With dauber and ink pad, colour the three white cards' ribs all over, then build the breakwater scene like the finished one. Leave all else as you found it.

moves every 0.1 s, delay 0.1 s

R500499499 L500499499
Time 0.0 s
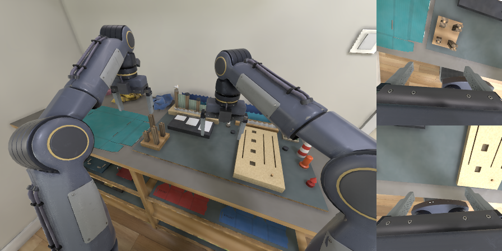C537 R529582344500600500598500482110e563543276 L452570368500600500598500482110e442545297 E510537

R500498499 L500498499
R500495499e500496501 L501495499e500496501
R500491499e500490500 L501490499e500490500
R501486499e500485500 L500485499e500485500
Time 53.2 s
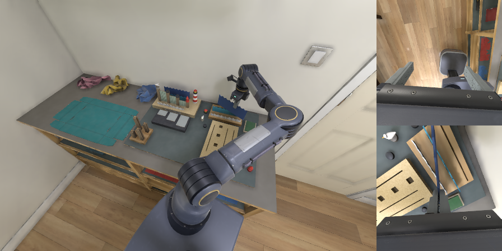C551 R571651403501600503576498565002e580591327 L354565240500600500554500584110e415540203 E443551

R489503445500533502500
R489502446500532501500
R489502447501532501500e503479454
R489502447501532501500e500481453
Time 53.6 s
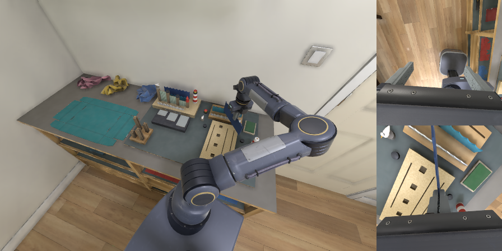C551 R567652381501600504597498524002e585581306 L354565240500600500554500584110e415540203 E443551

R490503447501532502500
R491504451501530502500
R492508458501526501500
R494512468500519500500
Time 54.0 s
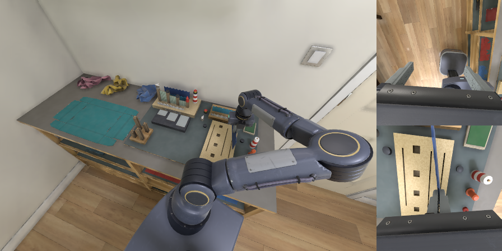C551 R562655358502600505597500475002e582571284 L354565240500600500554500584110e415540204 E443551

R496515482500511501500e500501489
R498517491500506501500e504506497
R500512497
hold
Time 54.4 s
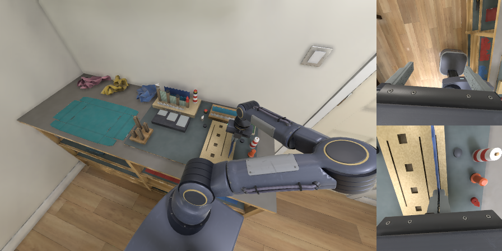C551 R561661353502600505593500464002e582572281 L354565240500600500554500584110e415540203 E443551

hold
hold
R500500500
R501502500
R501504500501499499500
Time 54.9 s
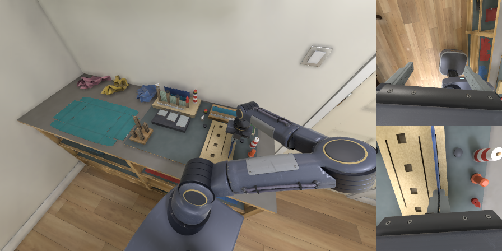C551 R561661353502600505593500465002e583572282 L354565240500600500554500584110e415540203 E443551

R501504500
R501503499
R501502498
R500502497
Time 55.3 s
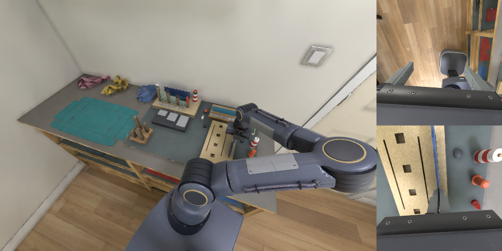C551 R562663353502600506594500465002e583573282 L354565240500600500554500584110e415540203 E443551

R499503497499500501500
R499503499497500501500
R500503501496500501500
R500504501497500501500
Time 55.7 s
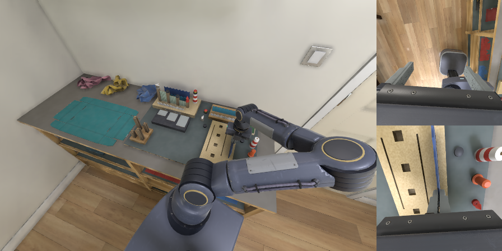C551 R562664353501600503594500465002e583573283 L354565240500600500554500584110e415540203 E443551

R501504500498500501500
R501504500
R500504500
R500503500
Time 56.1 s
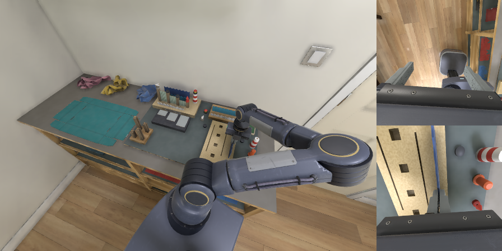C551 R562666353500600500594500465002e584574286 L354565240500600500554500584110e415540203 E443551

hold
hold
R500500499500500500513
hold
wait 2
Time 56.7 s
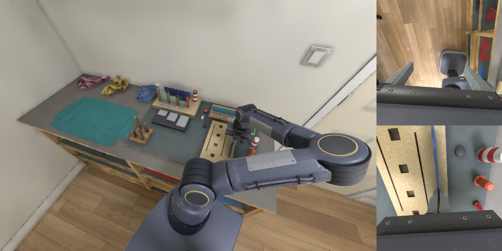C551 R562667353500600500594500465013e584575286 L354565240500600500554500584110e415540203 E443551

R500498500
R500490500
R500480500
R501472501500498500500e495491492
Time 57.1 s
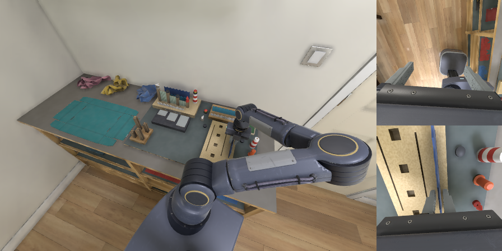C551 R562666353500600500594500465015e584574286 L354565240500600500554500584110e415540203 E443551

R501471505500495500507e496494495
R503479515500489500500
R504489525500483500500
R506498535500476500500
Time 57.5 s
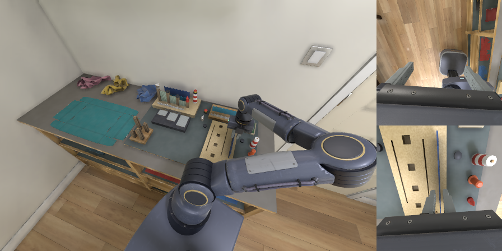C551 R562655357500600500596500473015e582571285 L354565240500600500554500584110e415540204 E443551

R507503540500471500500
R508505543500468500500e508525538
R508506543501469500500e506527538
R508507543501469500500e503527538
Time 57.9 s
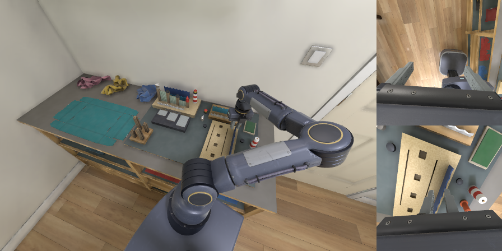C551 R565655372500600500599500512022e585579299 L354565240500600500554500584110e415540203 E443551

R508507543501469499500
R507508543500469499500
R507509542500469499500
R508510543501468500500
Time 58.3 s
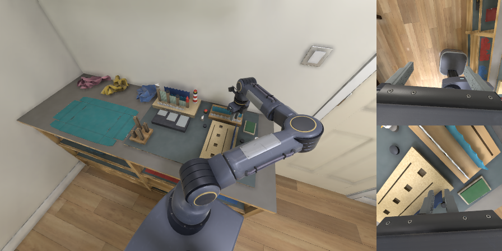C551 R568659391500600500584500554022e585589315 L354565240500600500554500584110e415540203 E443551

R508509541501469500500
R507509540501470500500
R506508536501474499500
R505506526501480499500
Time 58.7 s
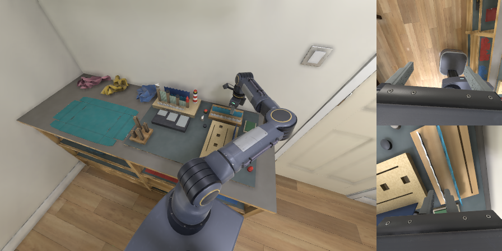C551 R571663409499600500552501585022e580599331 L354565240500600500554500584110e415540203 E443551

R504502517501487499500
R503500507
R501499502501498500500
hold
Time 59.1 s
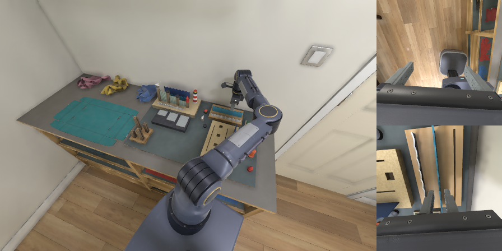C551 R573665417500600500534500594022e575602339 L354565240500600500554500584110e415540203 E443551

R500499499500500500500
hold
hold
R501508499
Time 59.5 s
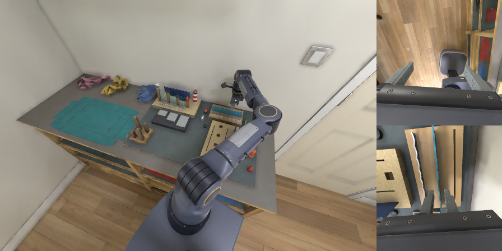C551 R573665417500600500533500594022e575603339 L354565240500600500554500584110e415540203 E443551

R501517499
R500521498
R500518498500500500478
R500511498
